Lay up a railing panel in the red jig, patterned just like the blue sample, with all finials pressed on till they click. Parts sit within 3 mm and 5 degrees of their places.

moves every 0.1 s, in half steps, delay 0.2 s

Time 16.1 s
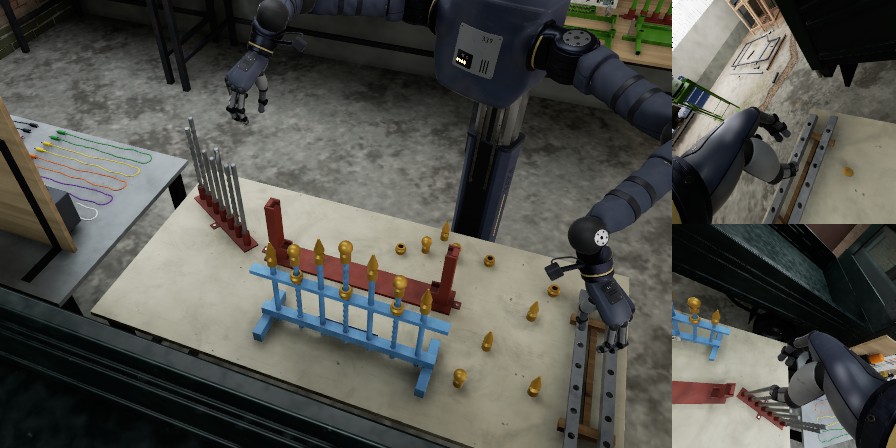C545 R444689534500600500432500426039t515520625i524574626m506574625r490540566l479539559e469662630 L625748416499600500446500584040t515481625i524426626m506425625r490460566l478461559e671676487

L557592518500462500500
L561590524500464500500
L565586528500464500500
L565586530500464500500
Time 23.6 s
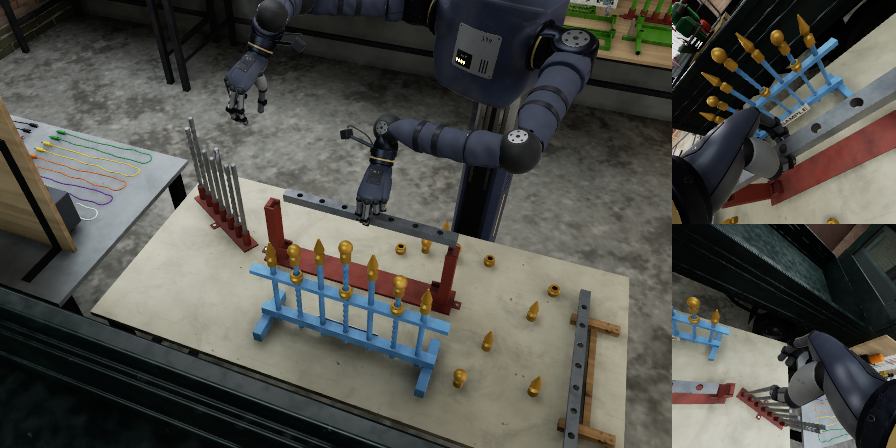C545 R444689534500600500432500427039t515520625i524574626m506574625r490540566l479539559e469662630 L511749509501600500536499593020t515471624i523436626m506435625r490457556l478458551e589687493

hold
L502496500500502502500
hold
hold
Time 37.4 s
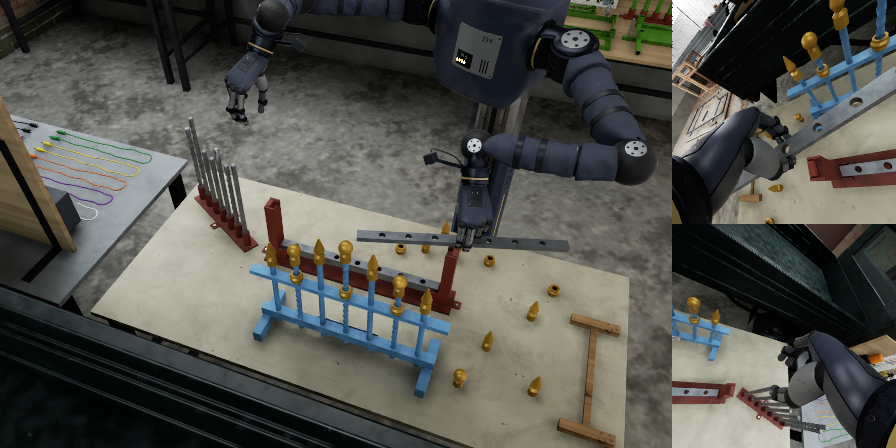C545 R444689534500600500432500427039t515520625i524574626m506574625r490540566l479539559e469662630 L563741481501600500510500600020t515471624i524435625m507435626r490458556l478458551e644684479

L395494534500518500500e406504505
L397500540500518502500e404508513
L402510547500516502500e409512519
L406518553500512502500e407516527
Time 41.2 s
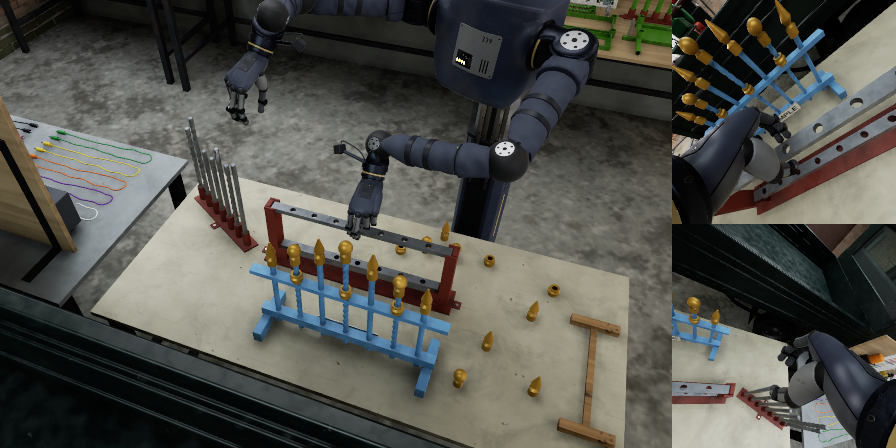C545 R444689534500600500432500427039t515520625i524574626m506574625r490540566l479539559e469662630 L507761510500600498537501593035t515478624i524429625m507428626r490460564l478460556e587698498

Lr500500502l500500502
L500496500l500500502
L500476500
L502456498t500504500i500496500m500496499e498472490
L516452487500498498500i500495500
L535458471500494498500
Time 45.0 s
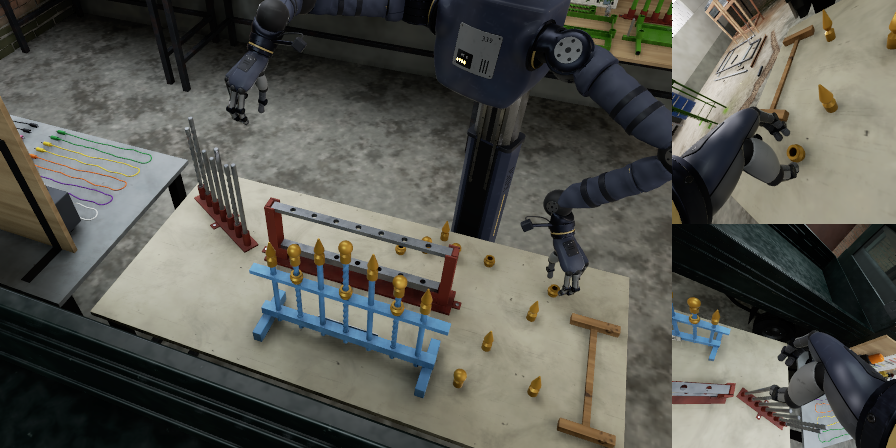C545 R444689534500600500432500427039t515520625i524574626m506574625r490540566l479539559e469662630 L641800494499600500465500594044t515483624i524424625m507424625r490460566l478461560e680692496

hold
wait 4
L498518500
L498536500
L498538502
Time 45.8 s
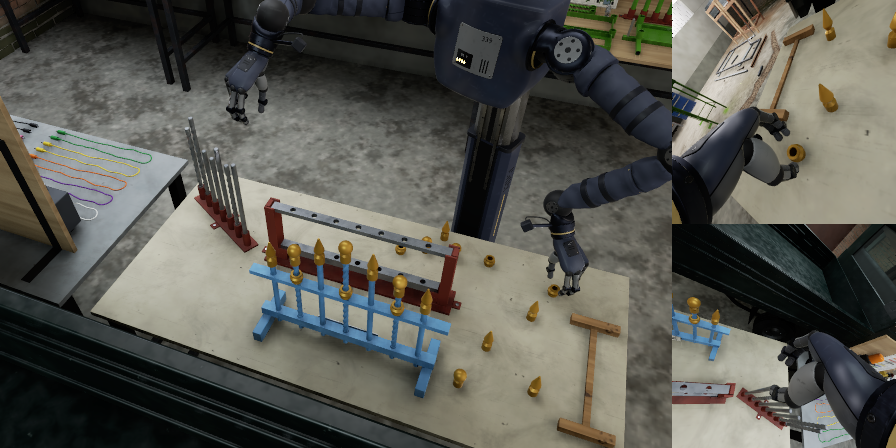C545 R444689534500600500432500427039t515520625i524574626m506574625r490540566l479539559e469662630 L641800493500600500465500594044t515483624i524424625m507424625r490460566l478461560e680692496

L498528502
L500514500
hold
hold
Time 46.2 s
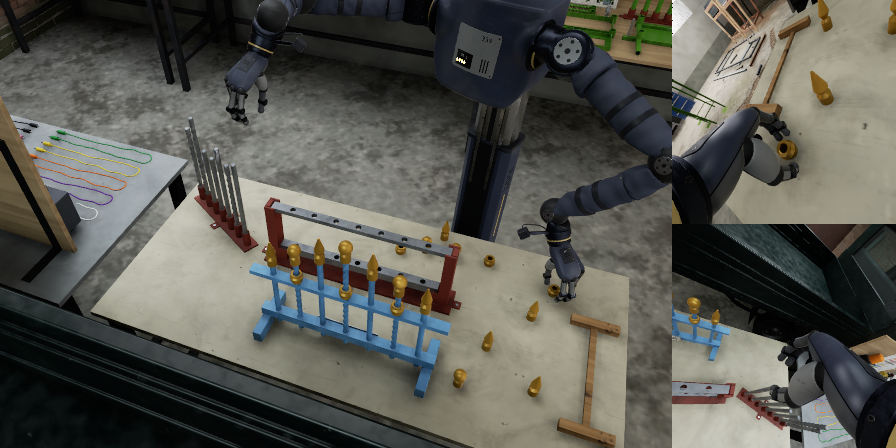C545 R444689534500600500432500427039t515520625i524574626m506574625r490540566l479539559e469662630 L641807494500600500465500594044t515483624i524424625m507424625r490460566l478461560e677697495

Lt500496500i500504500m500504500
Lt500495500i500505500
Lm500504500
Lt500496500i500505500m500504500
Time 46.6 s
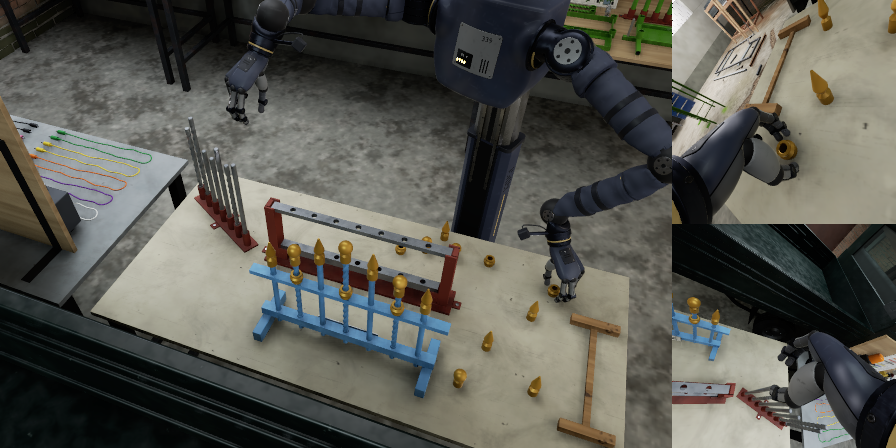C545 R444689534500600500432500427039t515520625i524574626m506574625r490540566l479539559e469662630 L641807494500600500465500594038t515480624i524427625m507427625r490460566l478461560e677697495

Lt500496500i500505500m500504500
Li500505500m500504500
Lt500496500i500505500m500504500
Lt500496500i500505500m500504500
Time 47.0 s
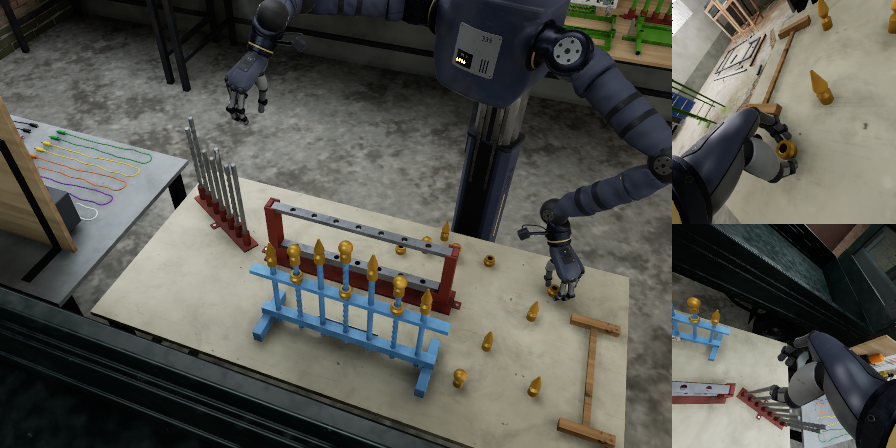C545 R444689534500600500432500427039t515520625i524574626m506574625r490540566l479539559e469662630 L641807494500600500465500594030t515476624i524432625m507431625r490460566l478461560e677697495

Lt500501500i500505500m500499500
Lt500496499i499502499m500501499l501500499
Lt501489497i499504498m500504498r500500497l501499498
Lt501483496i498505498m499507498l501499497
Lt501487497i499505499m499505499r500500497
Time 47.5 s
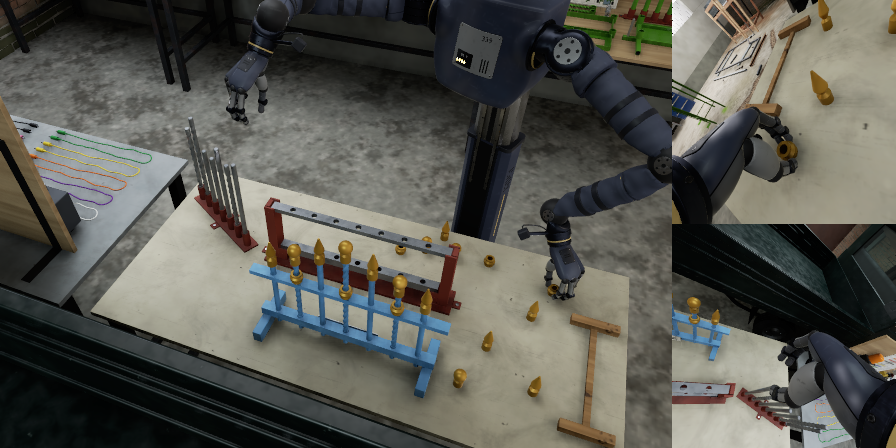C545 R444689534500600500432500427039t515520625i524574626m506574625r490540566l479539559e469662630 L641807494500600500465500594027t515476625i524436626m507432625r490460566l478461560e677697495

Lr500500497l501500497
Li499506498m500506498r500500497
Li499507498l500500498
Lr500500497l500500498
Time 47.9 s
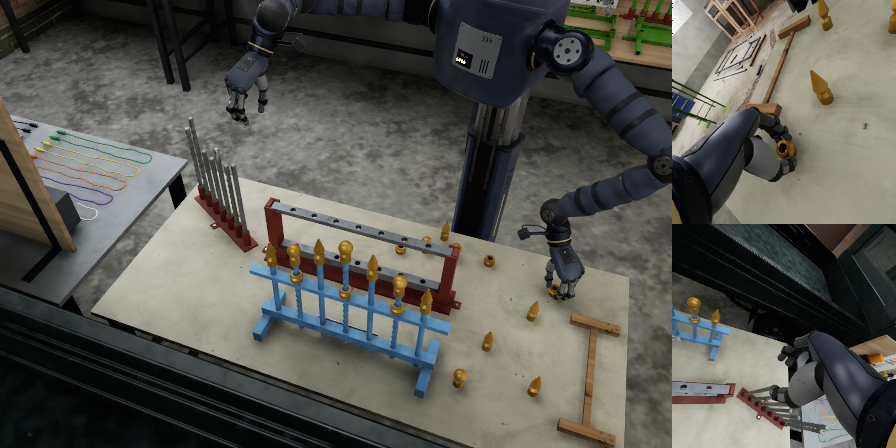C545 R444689534500600500432500427039t515520625i524574626m506574625r490540566l479539559e469662630 L641807494500600500465500594025t515473624i524434625m506433625r490460563l479460557e677697495

L500496500t501488497l500500498
L498474500t501487497r500499497l500499498
L494448498l500499498
L476432489500504500500m500507498r500499498
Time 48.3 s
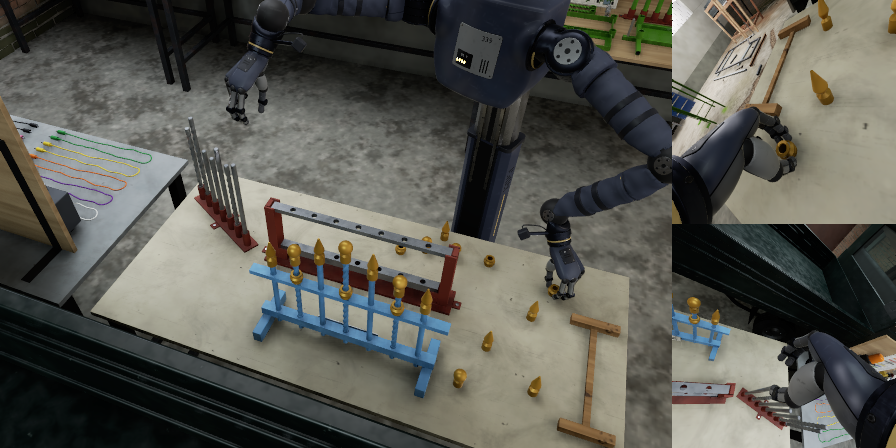C545 R444689534500600500432500427039t515520625i524574626m506574625r490540566l479539559e469662630 L641807494500600500465500594024t515473624i524435625m506433625r490460559l479460554e677697495

L455426478500508500500t501486496i499507498r500499498l500499499
L437428468500510500500t501485496i499508498l500499499
L429434464500512500500t501484496m500508497r499499499
L421438463500514500500r499499499e483484483
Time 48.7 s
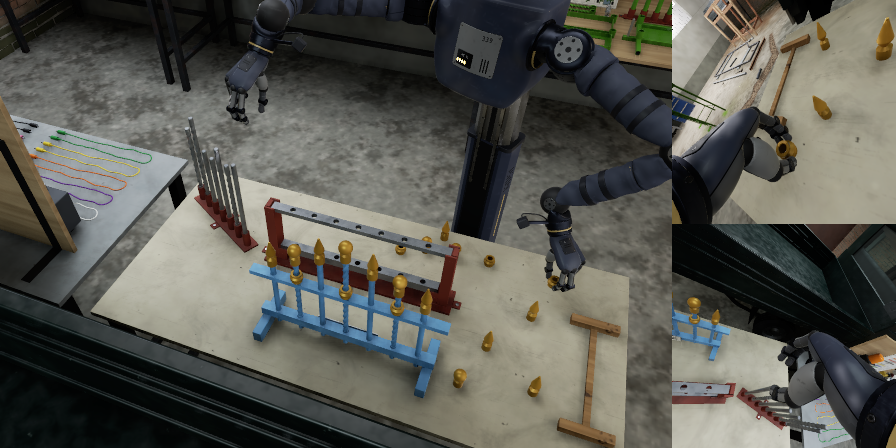C545 R444689534500600500432500427039t515520625i524574626m506574625r490540566l479539559e469662630 L636794491499600500468500595024t515473624i524435625m506433625r490459557l478459552e681690495

L419440465500516500500
L417440469500516500500
L415440475500516500500
L413438481500516500500
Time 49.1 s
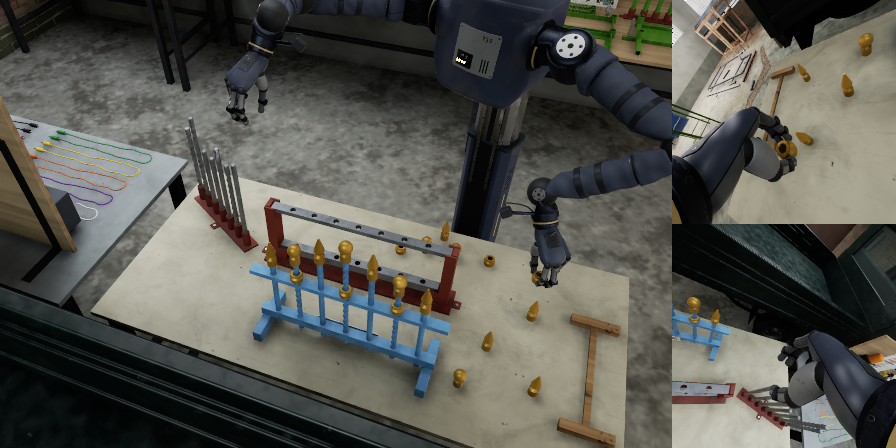C545 R444689534500600500432500427039t515520625i524574626m506574625r490540566l479539559e469662630 L619780484500600500478500597024t515473624i524435625m506433625r490458556l478458551e678686492

L413440485500518500500
L412440489498518500500
L412440493500518500500
L410442499500520500500e441490472
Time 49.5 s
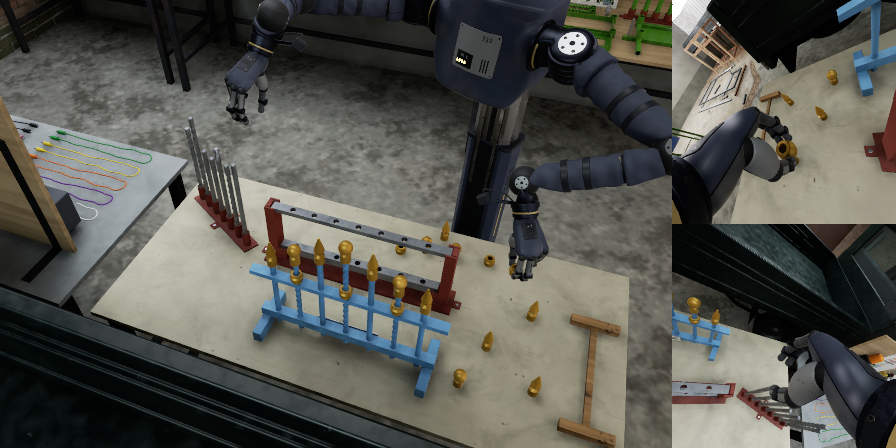C545 R444689534500600500432500427039t515520625i524574626m506574625r490540566l479539559e469662630 L601767479500600500490500599024t515473624i524435625m506433625r490458556l478458551e671686488

L410446505500520500500
L406450511500520500500
L405458517500520500500
L401468525500518502500
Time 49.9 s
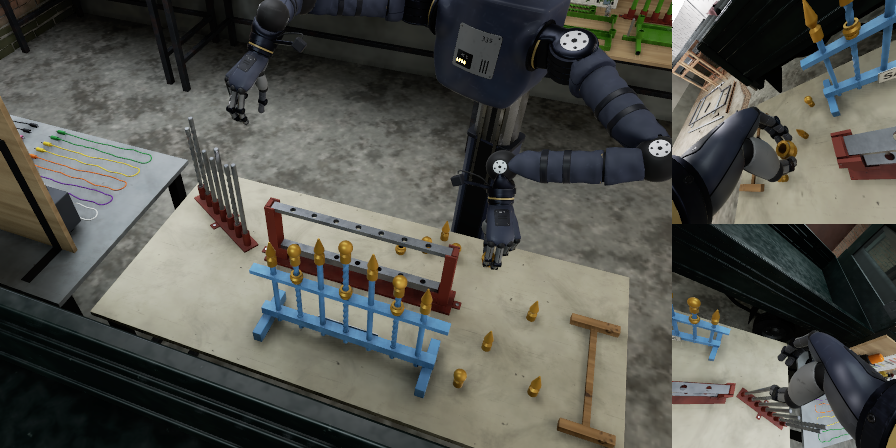C545 R444689534500600500432500427039t515520625i524574626m506574625r490540566l479539559e469662630 L582755479500600500504500600024t515473624i524435625m506433625r490458556l478458551e658685483

L401480533500518502500
L403494541500516500500e402510495
L406504547500514500500e400510501
L410514553498514502500e404518509
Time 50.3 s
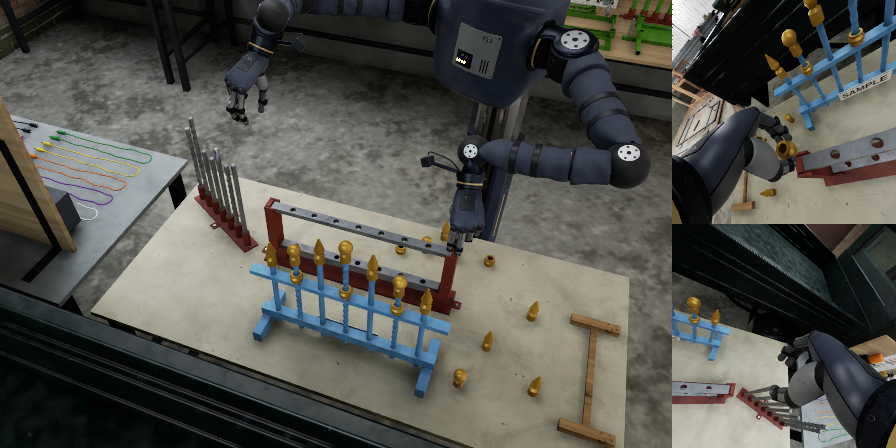C545 R444689534500600500432500427039t515520625i524574626m506574625r490540566l479539559e469662630 L561748485500600500518500598024t515473624i524435625m506433625r490458556l478458551e640687480

L418524553498514502500e412522515
L437528540500510500500
L461524525
L482516513500502502500
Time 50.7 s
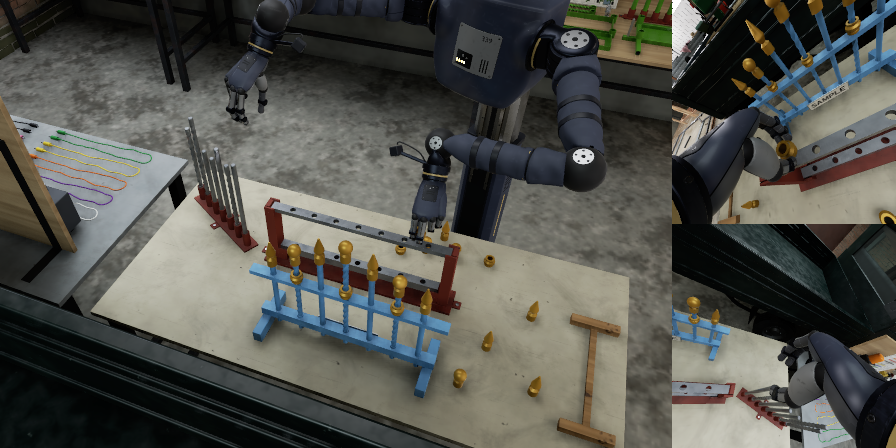C545 R444689534500600500432500427039t515520625i524574626m506574625r490540566l479539559e469662630 L541751496500600500528500596024t515473624i524435625m506433625r490458556l478458551e619690481

L496506504500502502500
hold
hold
L500504498
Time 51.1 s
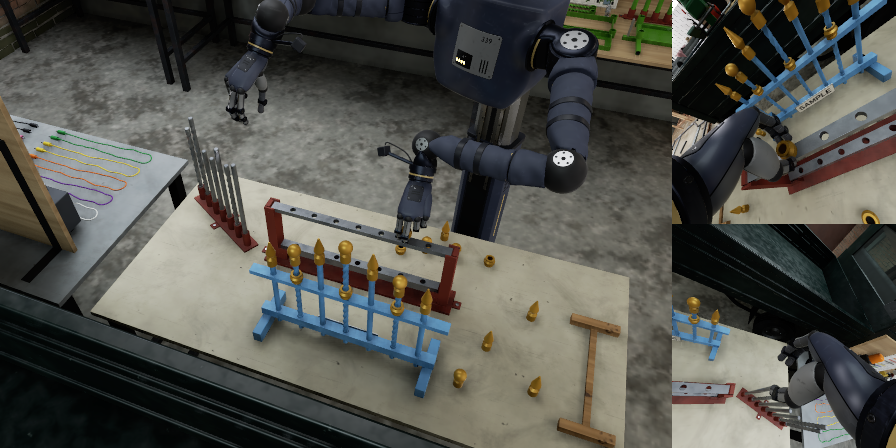C545 R444689534500600500432500427039t515520625i524574626m506574625r490540566l479539559e469662630 L536754499500600500531500595024t515473624i524435625m506433625r490458556l478458551e613693483

L498510498
L500512500
L500510500t500488497i499506499m500506498
Lt500496499i500502499m500502499
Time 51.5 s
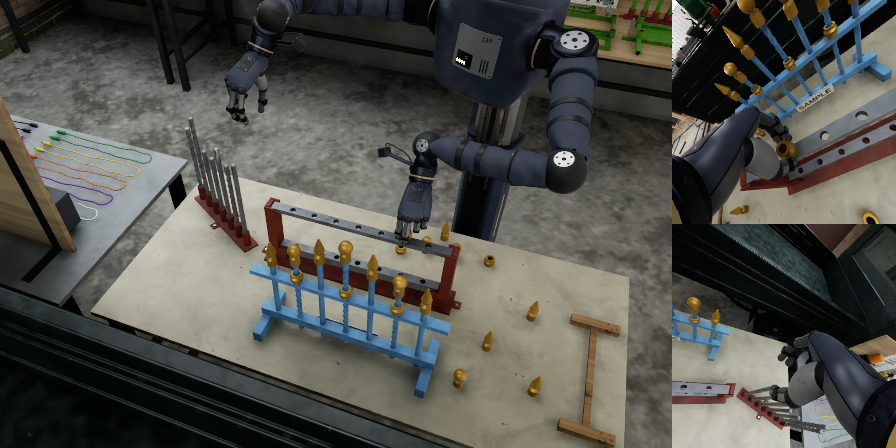C545 R444689534500600500432500427039t515520625i524574626m506574625r490540566l479539559e469662630 L536755499500600500531500595024t515473624i524435625m506433625r490458556l478458551e614694484

L500502500t500501500i500499500m500499500
Lt500502500i500498500m500498500
Lt500503500i500496500m500497500
Lt500504500i500496500m500496500
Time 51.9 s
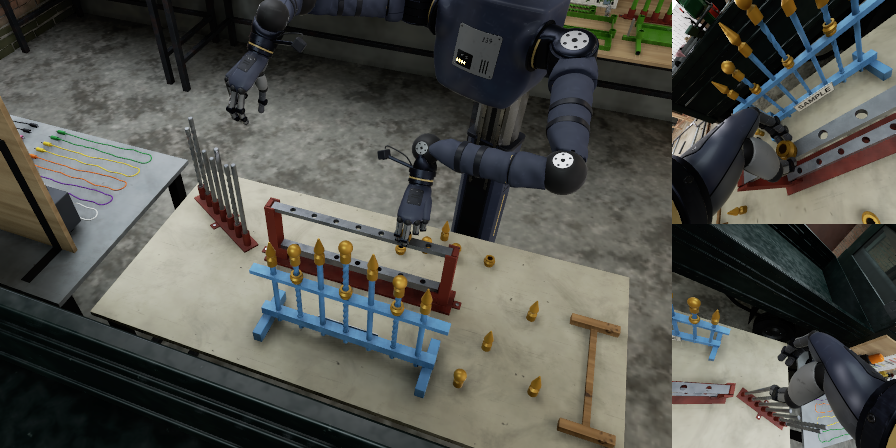C545 R444689534500600500432500427039t515520625i524574626m506574625r490540566l479539559e469662630 L536757499500600500531500595026t515475624i524434625m506432625r490458556l478458551e613694484

Lt500504500i500494500m500496500r500500503l501502502
Lr500501504l501502506
Lr500502507l500501504
Lr500500504l500501503
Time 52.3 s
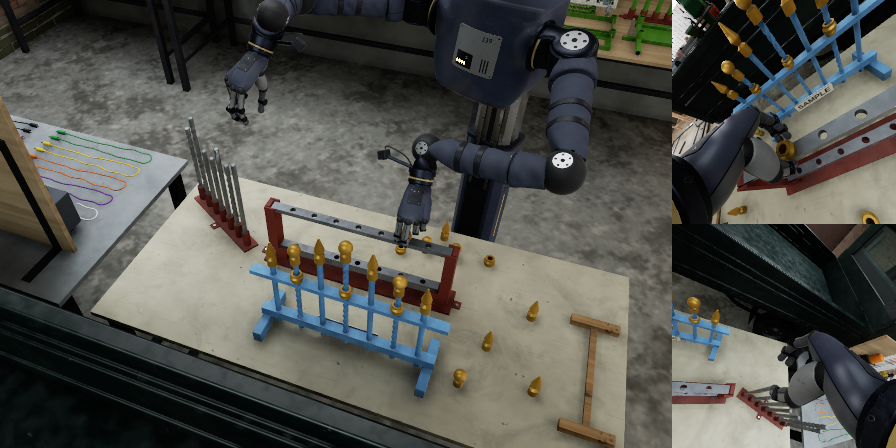C545 R444689534500600500432500427039t515520625i524574626m506574625r490540566l479539559e469662630 L536757499500600500531500595034t515478624i524430625m506428625r490458556l478459551e613694484

Lr500500504l500500502
Lr500500502
Lr500500502
Lr500500502l500500502
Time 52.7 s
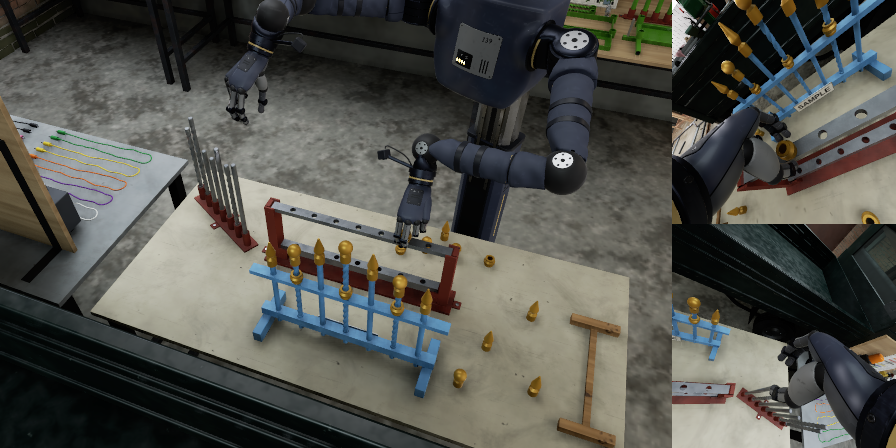C545 R444689534500600500432500427039t515520625i524574626m506574625r490540566l479539559e469662630 L536757499500600500531500595038t515480624i524427625m506427625r490459563l478461557e613694484

Lr500500502
L500496500
L500474500r500501501l501500501
L500452502t500503500i500497500m500497500
L494450514500506500500
L487462530500512500500e482482501
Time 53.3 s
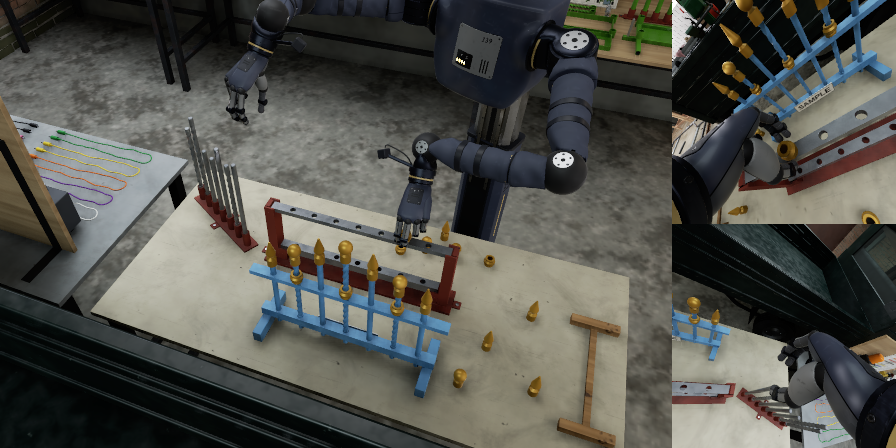C545 R444689534500600500432500427039t515520625i524574626m506574625r490540566l479539559e469662630 L536753499500600500531500595038t515480624i524427625m506427625r490460566l478461559e614692483

L482480555500520498500e470488505
L482498573500526500500e466500511
L495524584500524500500e470520515
L509546584500522500500e477532517
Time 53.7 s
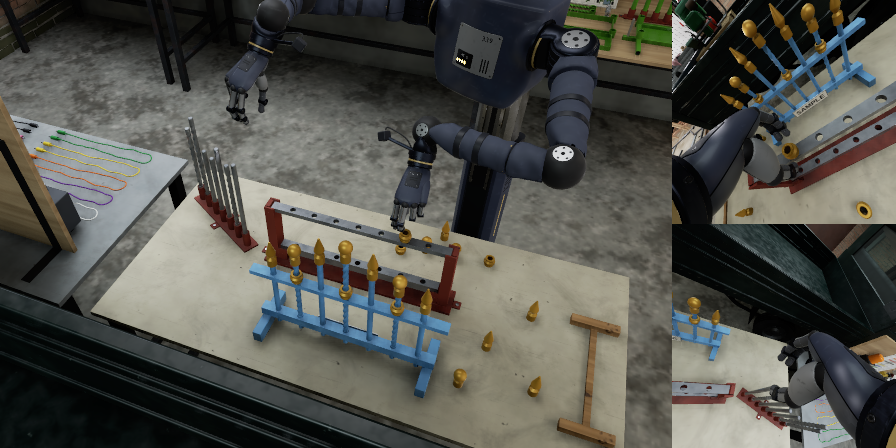C545 R444689534500600500432500427039t515520625i524574626m506574625r490540566l479539559e469662630 L533746505500600500539500592043t515482624i524424625m506424625r490460566l479461559e610690483

L521568575500518500500e487544518
L524578565502514500500e491548522
L524588553502510500500e495552524
L519594541500508500500e499552524
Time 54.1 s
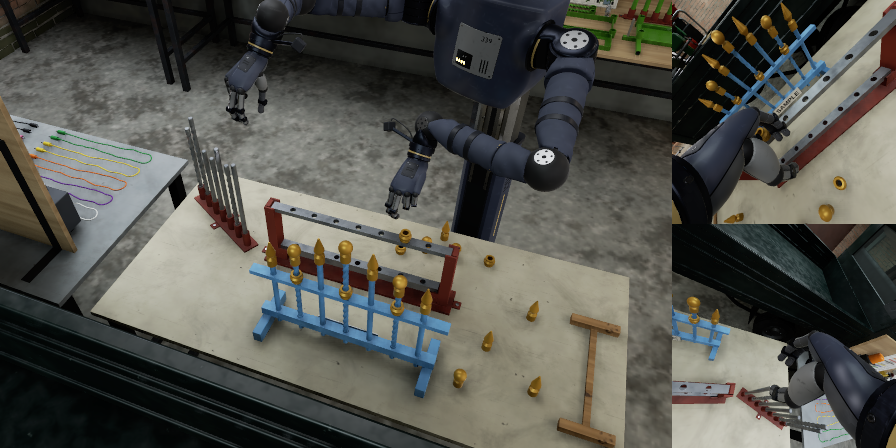C545 R444689534500600500432500427039t515520625i524574626m506574625r490540566l479539559e469662630 L534755522500600499554500584043t515483624i524424625m506424625r490460566l479461559e605696487

L513598530e501552526
L509602520500502500500e501550528
L506604512500502500500e503548528
L504600508e503544528
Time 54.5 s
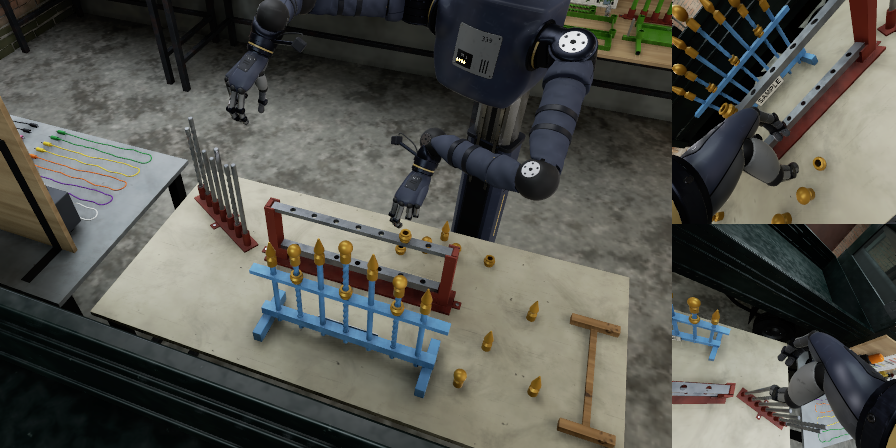C545 R444689534500600500432500427039t515520625i524574626m506574625r490540566l479539559e469662630 L539775532500600500559500581043t515483624i524424625m506424625r490460566l479461559e604707492

L504582504e503536524
L502558502e503526518
L500530500e502512508
hold
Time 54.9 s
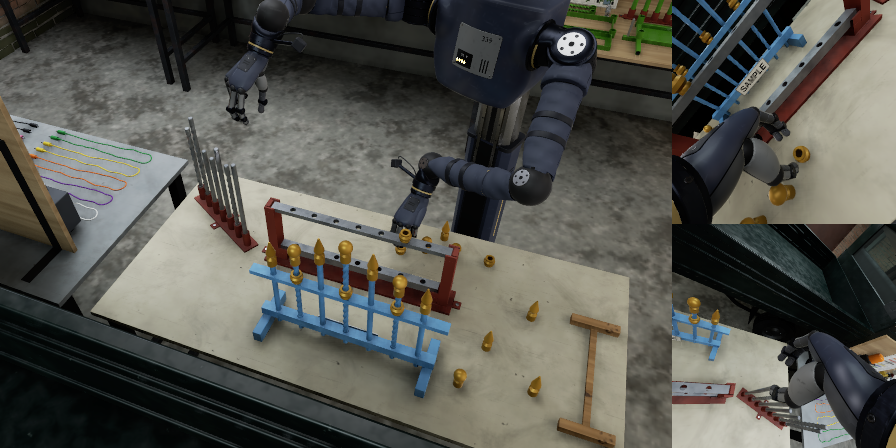C545 R444689534500600500432500427039t515520625i524574626m506574625r490540566l479539559e469662630 L540796534501600500559500580043t515483624i524424625m506424625r490460566l479461559e605716499

hold
hold
L500518500
L500536500
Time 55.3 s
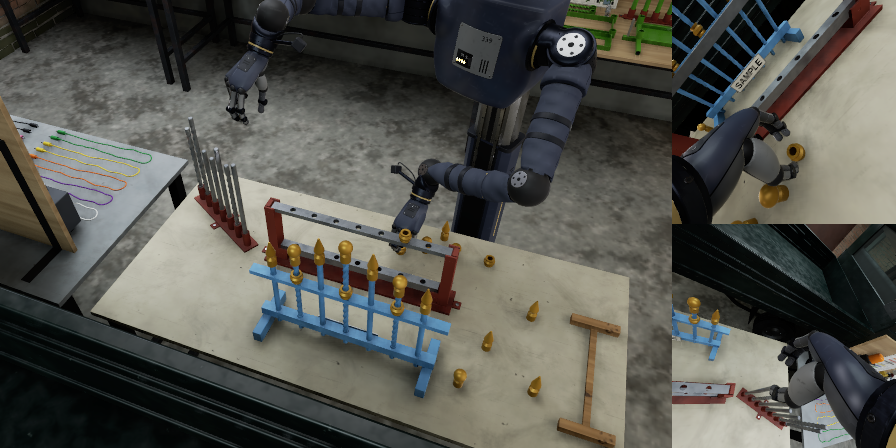C545 R444689534500600500432500427039t515520625i524574626m506574625r490540566l479539559e469662630 L540800534500600500559500580043t515483624i524424625m506424625r490460566l479461559e605718500

L500536500
L500526500
L500514500
hold
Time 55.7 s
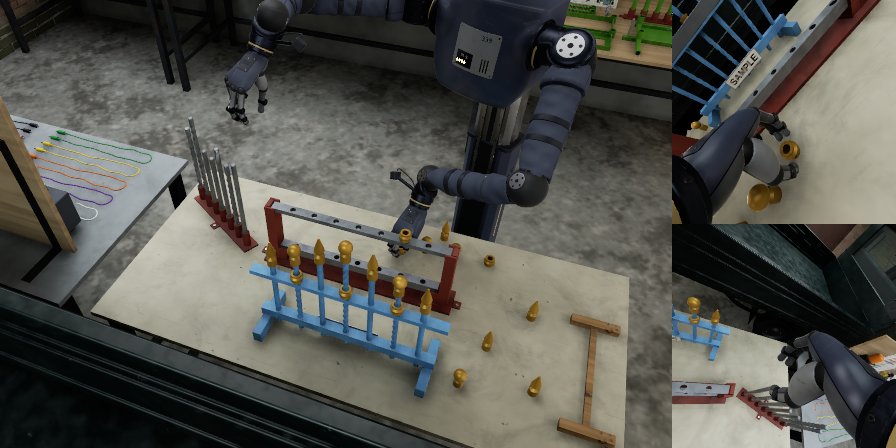C545 R444689534500600500432500427039t515520625i524574626m506574625r490540566l479539559e469662630 L540806534500600500559500581043t515483624i524424625m506424625r490460566l479461559e605721502

hold
Lt500495500i500504500m500504500
Lt500494500i500505500
Li500505500m500504500
Lt500496500i500505500m500504500
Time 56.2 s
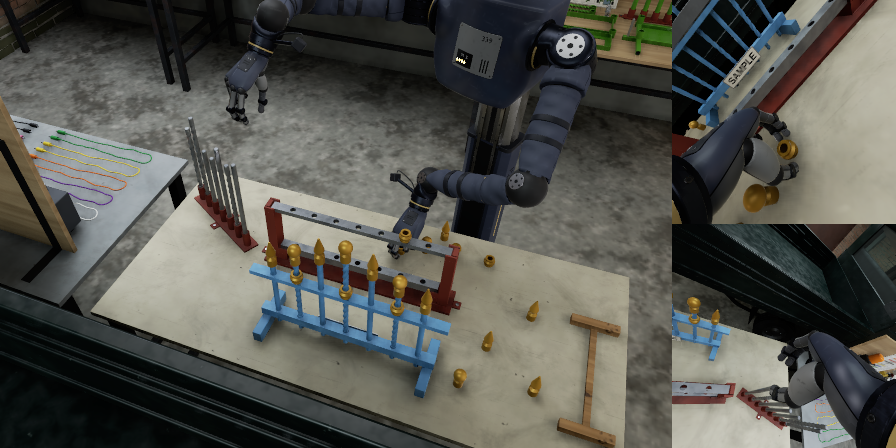C545 R444689534500600500432500427039t515520625i524574626m506574625r490540566l479539559e469662630 L540807534500600500559500581040t515481624i524426625m506426625r490460566l479461559e605722503

Lt500496500i500505500m500504500
Li500505500m500504500
Lt500496500i500505500m500504500
Lt500501500i500501500m500504500
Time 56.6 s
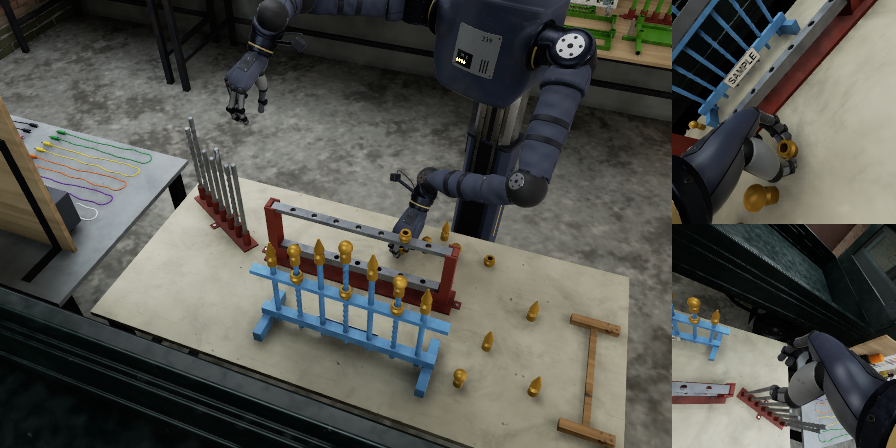C545 R444689534500600500432500427039t515520625i524574626m506574625r490540566l479539559e469662630 L540807534500600500559500581029t515475624i524432626m506431625r490460566l479461559e605722503

Lt500499500i500502500m499500500
Lt501492498i499504499m500502499r500500499l500500499
Lt501484496i499507498m500504498r500500497l500500497
Lt502481495i498509497m500507497
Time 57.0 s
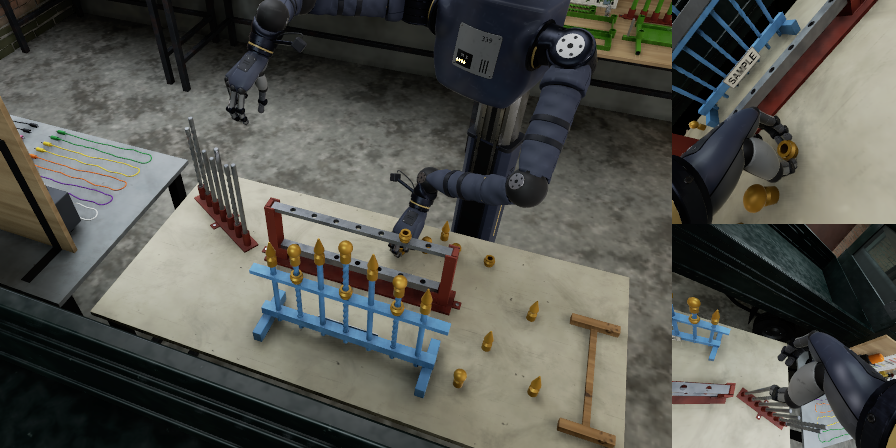C545 R444689534500600500432500427039t515520625i524574626m506574625r490540566l479539559e469662630 L540807534500600500559500581028t515476625i524434626m506433625r490460566l479461559e605722503

Lm500508497r500500497
Lr500500497l501499498
Li499509498l501499498
Lr500500497l501499498
